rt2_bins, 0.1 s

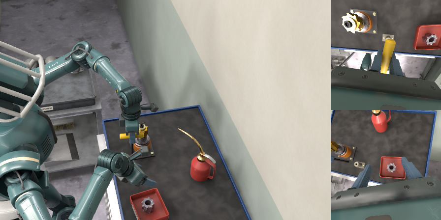R 447 -273 207, 55 23 -80, 38 -92 0, 75. L 442 -77 189, 0 1 -100, -15 -99 -1, 19. Base. Camera 262 -1141 1366, 20 69 -69, 97 -25 3

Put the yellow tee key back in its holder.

0 128 128 128 128 128 128 81 127 126 121 128 128 134 255 128 128 128
